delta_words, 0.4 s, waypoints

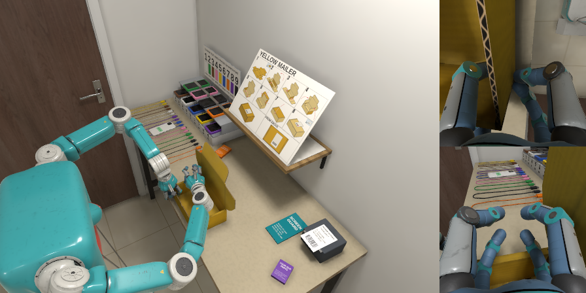R -133 941 931, -31 14 94, 69 71 13, 31, tips 0 -22 123, 22 0 123, 0 23 123, -21 0 123. L -216 1031 867, 15 99 7, -29 11 -95, 11, tips 0 10 116, 17 0 119, 0 -14 119, -9 0 117. Base. Camera 1900, 0 65 76, 100 0 0

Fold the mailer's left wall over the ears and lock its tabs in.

R left 1 down 14 tipright 1 open 4t500500500i500500500m500504502r481500502 L right 6 up 8 away 4 tipaway 0 open 29t500516506i512500504m500487503r483500506 B500500500
